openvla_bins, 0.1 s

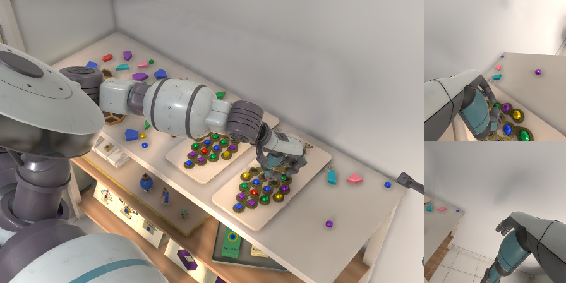R 459 186 983, 1 72 69, 77 -45 45, 119, tips 21 -14 152, 30 130 154, 6 130 155. L 194 94 1403, 1 72 70, -92 28 -27, 3, tips 25 -40 133, 27 -71 135, 9 -55 79. Base. Camera 1083, -1 -72 -69

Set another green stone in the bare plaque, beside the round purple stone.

128 128 128 128 128 128 255 128 128 128 128 128 128 128 128 128 123 127 131 128 129 129 0 128 128 128 128 128 128 128 128 128 128 128 128
